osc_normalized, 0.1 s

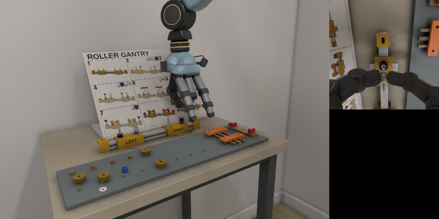R 700 -474 80, 0 0 -100, -59 81 1, 7, tips 0 -17 158, 30 112 167, 0 14 160, -30 112 167. Camera 618 261 272, 18 -95 -26, -98 -17 -5

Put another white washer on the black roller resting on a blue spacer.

[0.000, 0.000, -0.021, 0.000, 0.000, 0.000, 1.00, 0.000, 0.000, 0.000, 0.000, 0.000, 0.000, 0.000, 0.000, 0.000, 0.000, 0.000, 0.000]
